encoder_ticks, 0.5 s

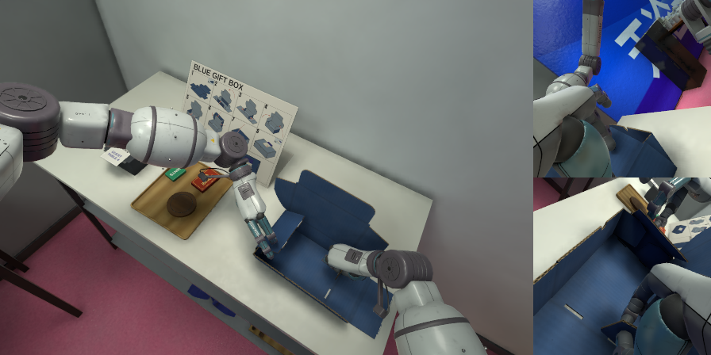R joints 54 43 -58 92 78 -58 -58, 673 -158 32, 21 -7 -98, 5 100 -6, 0, tips 24 45 133, 28 64 136, 8 56 77. L joints 88 41 -107 81 -25 62 56, 613 78 100, -2 -48 -88, 57 72 -40, 77, tips 9 -28 152, 30 -160 130, 6 -92 155. Torso joints 553. Camera 264 -98 883, 53 28 -80, 54 -84 7
2665,2543,1389,3099,2940,1383,1391,0,24,45,133,28,64,136,8,56,77,3051,2515,827,2975,1768,2752,2686,77,9,-28,152,30,-160,130,6,-92,155,553

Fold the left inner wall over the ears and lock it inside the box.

2664,2541,1387,3096,2940,1383,1390,0,25,57,127,30,53,128,8,56,79,3056,2495,806,2971,1735,2740,2697,77,9,-28,151,30,-160,130,6,-92,155,553
